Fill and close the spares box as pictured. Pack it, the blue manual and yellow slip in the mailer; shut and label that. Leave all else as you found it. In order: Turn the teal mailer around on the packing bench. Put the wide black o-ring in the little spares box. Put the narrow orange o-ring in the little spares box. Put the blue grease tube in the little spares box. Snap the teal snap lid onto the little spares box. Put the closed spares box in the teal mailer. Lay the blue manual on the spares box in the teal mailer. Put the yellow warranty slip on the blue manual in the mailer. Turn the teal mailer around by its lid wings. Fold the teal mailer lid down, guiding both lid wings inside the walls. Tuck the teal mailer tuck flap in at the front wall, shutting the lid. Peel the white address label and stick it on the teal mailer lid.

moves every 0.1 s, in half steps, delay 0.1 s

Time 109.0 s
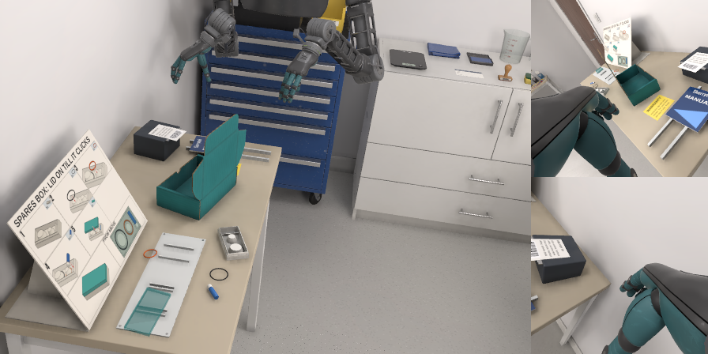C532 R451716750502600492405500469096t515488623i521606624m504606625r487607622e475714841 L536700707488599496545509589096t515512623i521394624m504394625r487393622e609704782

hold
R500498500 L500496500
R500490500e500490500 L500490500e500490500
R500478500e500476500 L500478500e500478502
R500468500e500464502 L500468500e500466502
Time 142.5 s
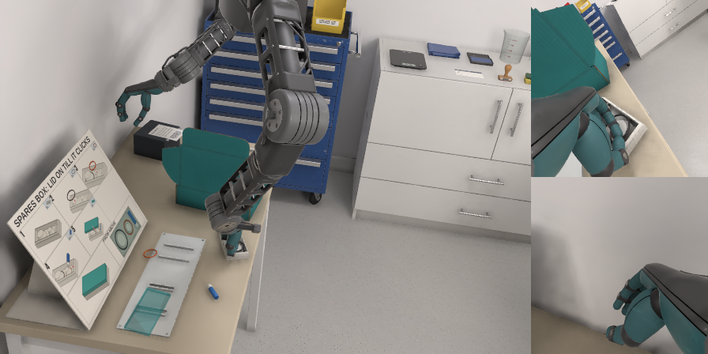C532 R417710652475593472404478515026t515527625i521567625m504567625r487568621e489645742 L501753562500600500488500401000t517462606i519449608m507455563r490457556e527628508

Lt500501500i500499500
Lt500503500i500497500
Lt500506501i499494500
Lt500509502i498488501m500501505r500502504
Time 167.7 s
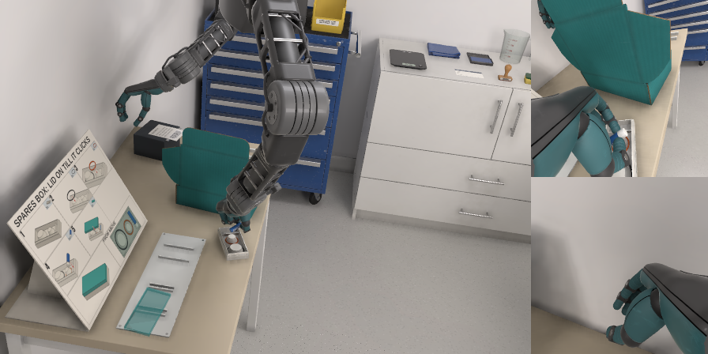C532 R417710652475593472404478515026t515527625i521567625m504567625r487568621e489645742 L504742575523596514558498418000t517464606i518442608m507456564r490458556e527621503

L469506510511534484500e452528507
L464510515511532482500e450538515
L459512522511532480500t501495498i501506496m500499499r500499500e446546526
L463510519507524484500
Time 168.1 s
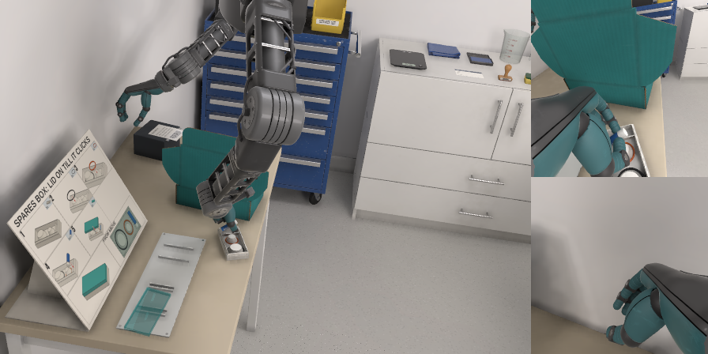C532 R417710652475593472404478515026t515527625i521567625m504567625r487568621e489645742 L498744577539591514536500407000t517464606i518442608m507456564r490458556e516627504

L481504509502510491500
hold
hold
hold
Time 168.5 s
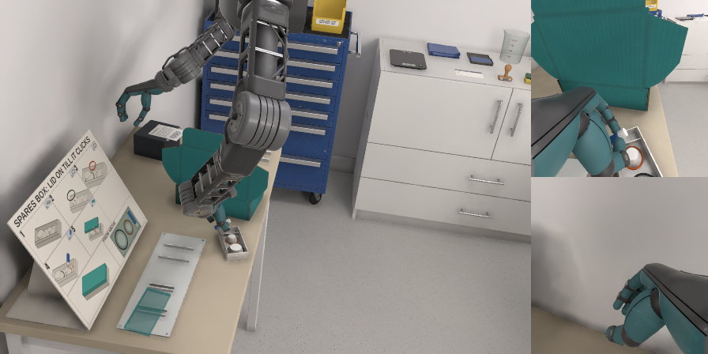C532 R417710652475593472404478515026t515527625i521567625m504567625r487568621e489645742 L495744579545588513528500404001t518464606i519443607m507455563r490457556e510632508

hold
L509506515
L518512529500500502500
L520516533501502504500
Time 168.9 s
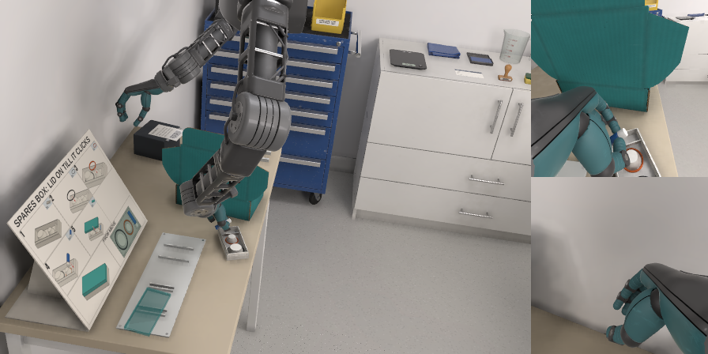C532 R417710652475593472404478515026t515527625i521567625m504567625r487568621e489645742 L496745581545588513529500404001t518464606i519443607m507455563r490457556e510632508

L517516525
L509516515500500502500
L503518506
L500518500
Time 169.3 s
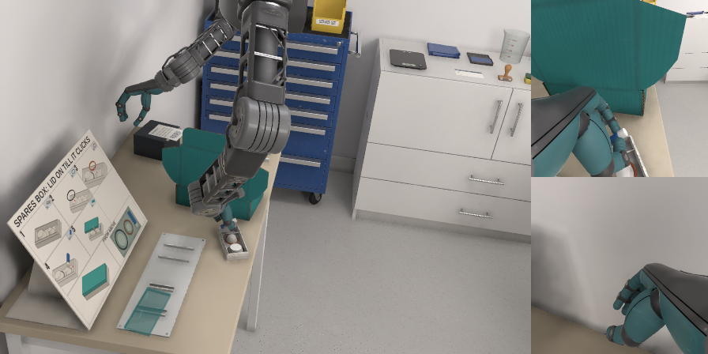C532 R417710652475593472404478515026t515527625i521567625m504567625r487568621e489645742 L499749586543589513528501404001t518464606i519443607m507455563r490457556e511635511

L500516500
L500510500
Lt501496499i501504498
L500500500t500499499i500501499
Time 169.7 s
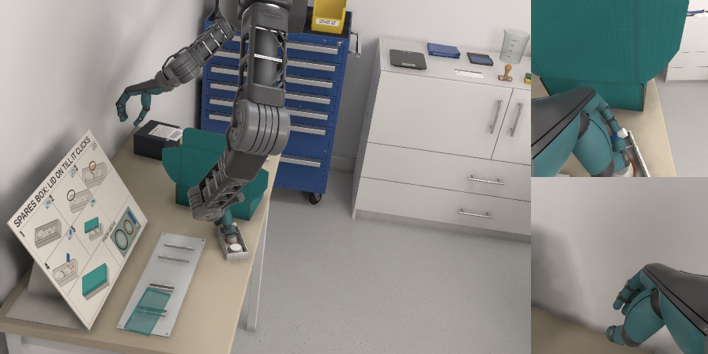C532 R417710652475593472404478515026t515527625i521567625m504567625r487568621e489645742 L499752586543589513528501404001t518465606i519443607m507455563r490457556e511637513

Lt500501500i500499500
Lt500503500i500497500
Lt500505500i499495500
Lt500506501i499494500m500501505r500502504
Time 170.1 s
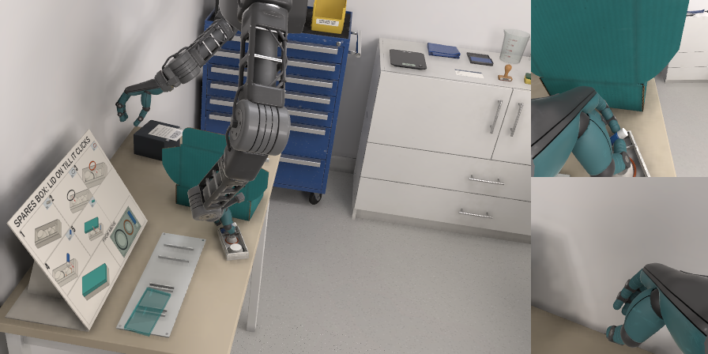C532 R417710652475593472404478515026t515527625i521567625m504567625r487568621e489645742 L499752586543589513528501404004t518467606i518440607m507455563r490457556e511637513

Lt500503500m500502507r500501505
Li500498501m500502507r500501505
Lm499500506r500501505
Lm499500504r500501505
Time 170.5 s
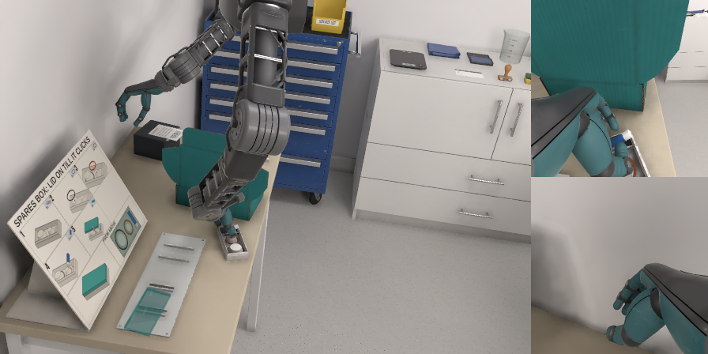C532 R417710652475593472404478515026t515527625i521567625m504567625r487568621e489645742 L499752586543589513528501404010t517471606i518435607m507457570r490458561e511637513

Lm500500503r500501504
hold
hold
L509486504t500498499i500502499
L520476507t500496498i500504498m500500498r500500498
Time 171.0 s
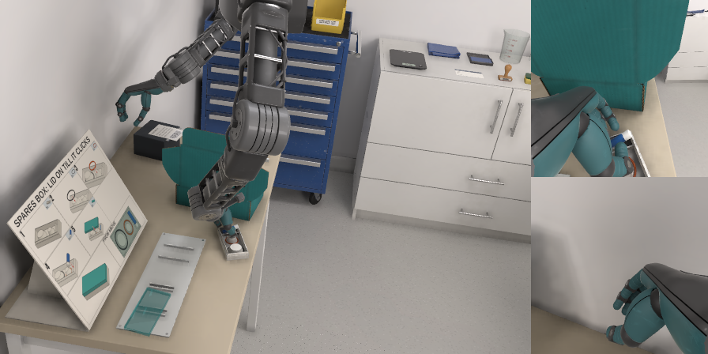C532 R417710652475593472404478515026t515527625i521567625m504567625r487568621e489645742 L499752586543589513528501404010t518471606i518435608m506457574r490460566e511637513

L525482506t500495500i500505500m500500501r500500501
L526496507r500500501
L524506508i500504501
L519510505t500499500i501505500m500499500
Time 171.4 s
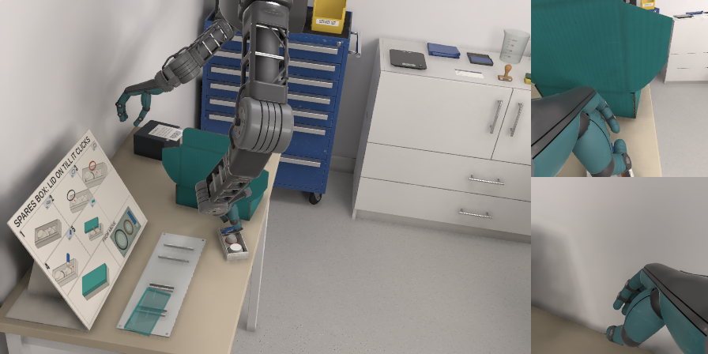C532 R417710652475593472404478515026t515527625i521567625m504567625r487568621e489645742 L504748587543589513528501404003t518467606i518440608m507457574r490460566e513635511

L508512501t500498500i501505500
L498512500t500497500i501505500
L492508499t500497500i500505500
L491504498t500497500i500504500
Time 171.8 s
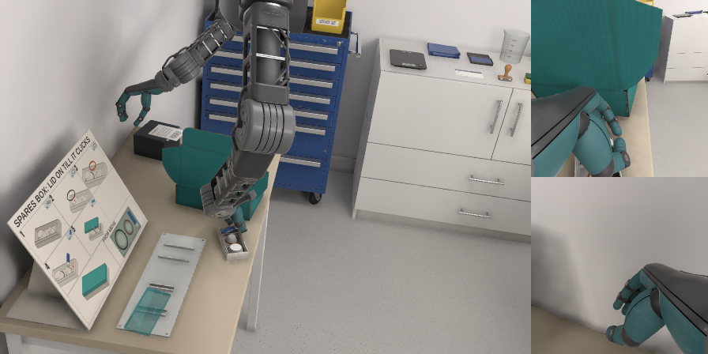C532 R417710652475593472404478515026t515527625i521567625m504567625r487568621e489645742 L506751588543589513528501404000t518464606i519445608m507456574r490460566e513637512

L491502496t500497500
L491500498t500496500
Lt500496500
L500496500t500500499
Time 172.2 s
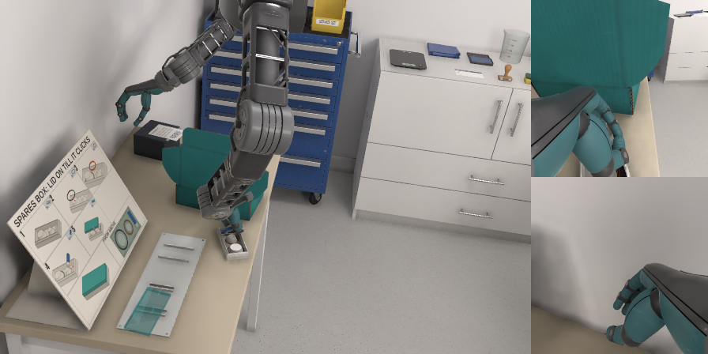C532 R417710652475593472404478515026t515527625i521567625m504567625r487568621e489645742 L504751587543589513528501404000t518461607i519448608m507456574r490460566e513637513

L504486501t501498498i501504498m500500499r500500499
L506476501t501495497i501506496m500500497r500500497
L506480501t501493497i502507496m500500497
Li501506496m500500497r500500497
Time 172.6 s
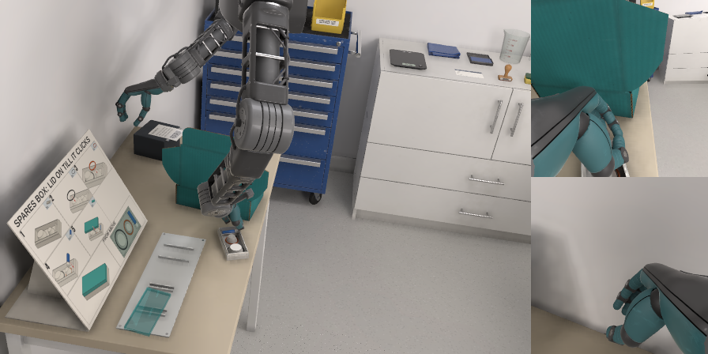C532 R417710652475593472404478515026t515527625i521567625m504567625r487568621e489645742 L505748587543589513528501404000t518460606i519449608m507456573r490460565e513635511

Lm500500497r500500497
Lt500499499i498502498m500500497r500500497
L502500498500502502500t501500500i501501499
L510494488501512508500t500509509i498491509m499500500r500500501
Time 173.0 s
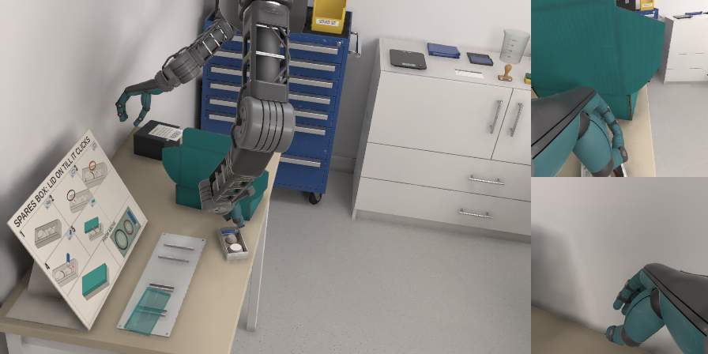C532 R417710652475593472404478515026t515527625i521567625m504567625r487568621e489645742 L505747587543589513528501404000t517459606i519449608m507456569r490460561e513634510

L520488476501524516500t499532520i496466519m500500502r500500503
L523486467499530518500t497545517i496449514m500500506r500500505
L519486468499532518500t500541506r500500504
L513486471501532518500t499523498i500479497
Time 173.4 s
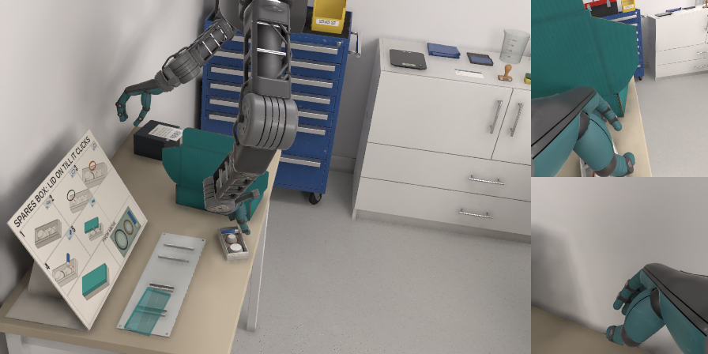C532 R417710652475593472404478515026t515527625i521567625m504567625r487568621e489645742 L508746583536593507513503401038t516489625i515415627m506456571r490460564e514631508

L511488472501532516500
L508490468499534514500t499503499
L502492469499534514500
L499494470496534513500
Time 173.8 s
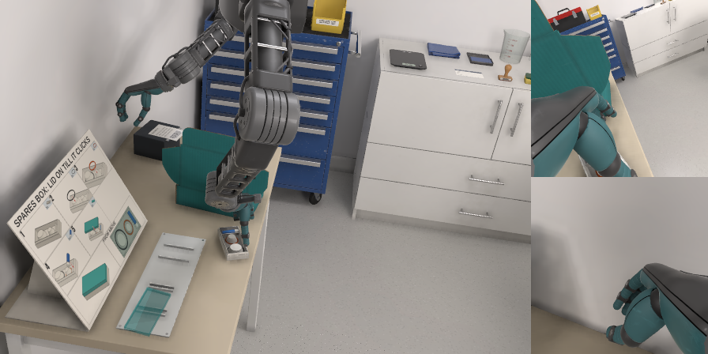C532 R417710652475593472404478515026t515527625i521567625m504567625r487568621e489645742 L510743576524597500488503401071t515512623i515396624m506456574r490460566e514626504

L497494470496534511500
L492494469496534511500
L488494466498534509500
L484494466498536509500
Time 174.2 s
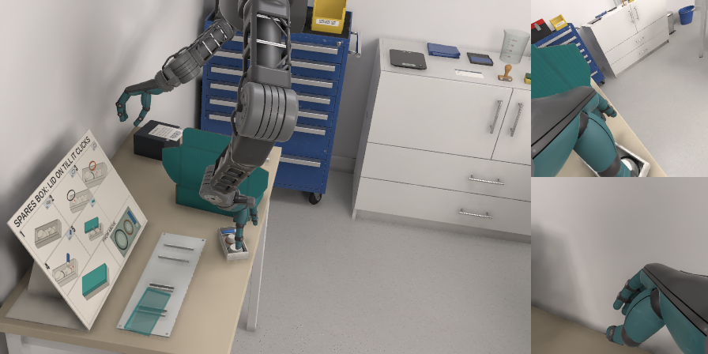C532 R417710652475593472404478515026t515527625i521567625m504567625r487568621e489645742 L509742569514599493464498407071t515512623i515396624m506456574r490460566e513624502

L477496465496536509500
L477496464495536507500
L473496462497536505500
L468496459497536505500
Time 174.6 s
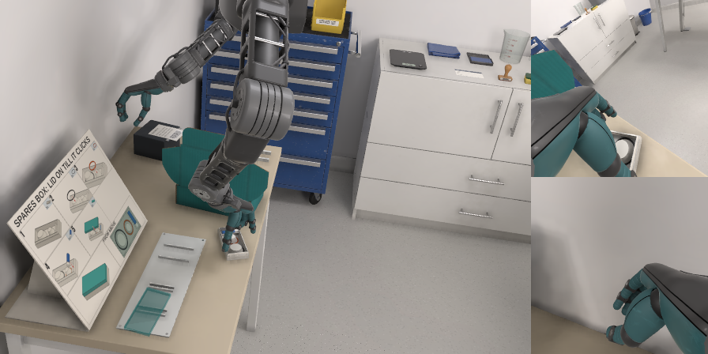C532 R417710652475593472404478515026t515527625i521567625m504567625r487568621e489645742 L504741561505599488440493420071t515512623i515396624m506456574r490460566e511622501

L463496456496536503500
L460496450498536502500
L456496447500536502500
L451496444500536500500
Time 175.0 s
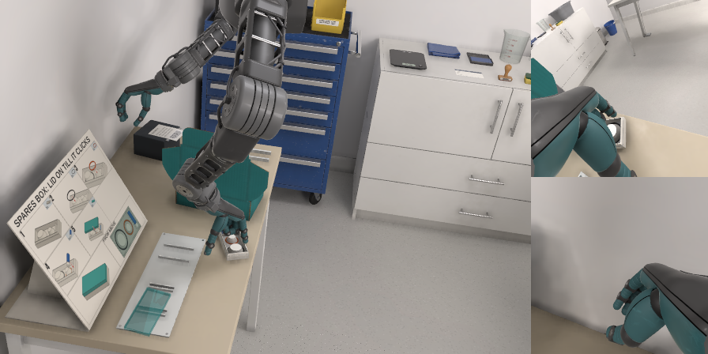C532 R417710652475593472404478515026t515527625i521567625m504567625r487568621e489645742 L496740552499599486421490439071t515512623i515396624m506456574r490460566e507621501

L446494441502536500500
L446494437502536500500
L445494433504536497500
L443494431506534497500e469494498
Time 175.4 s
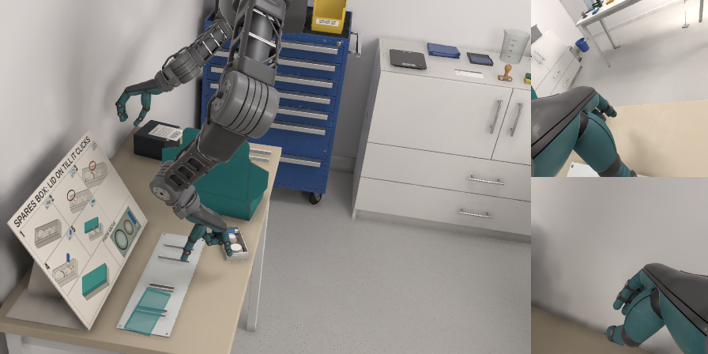C532 R417710652475593472404478515026t515527625i521567625m504567625r487568621e489645742 L485739539495599488408491463071t515512623i515396624m506456574r490460566e503620500

L440494430507534495500
L440494428509534494500
L442496429511534494500
L442496429511534494500
